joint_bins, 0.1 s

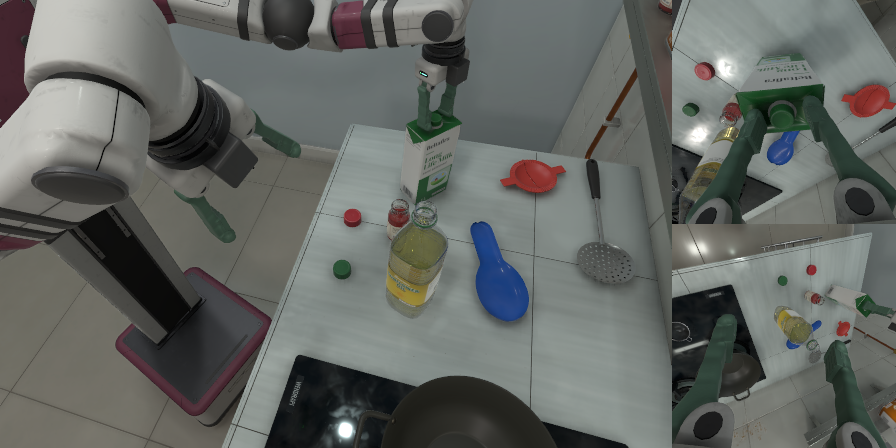R joints 88 6 42 -138 115 -140, 529 49 415, -3 36 -93, 9 93 36, 96. L joints 57 41 39 31 -101 -30, 541 482 212, 5 -2 -100, 25 97 0, 42. Torso joints 887. Camera 782 -129 742, -38 46 -81, 81 58 -5

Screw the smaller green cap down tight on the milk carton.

128 128 128 128 128 128 245 122 130 138 135 127 128 108 128
